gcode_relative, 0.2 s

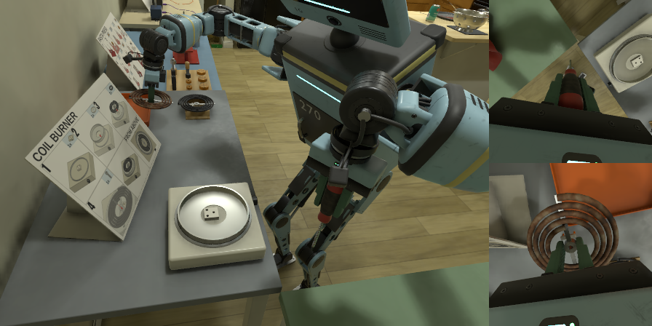R 466 -502 120, 15 -4 -99, -37 -93 -2, 21. L 402 295 285, 0 0 -100, 28 -96 0, 29. Base. Camera 762 506 681, -46 -61 -64, -84 54 8

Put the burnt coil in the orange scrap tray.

T1 G91 G1 X21.9 Y-37.4 Z0.0 A-0.5 B-0.2 C0.2 S0.0
T2 G91 G1 X0.0 Y0.0 Z0.0 A0.0 B0.0 C0.0 S0.3
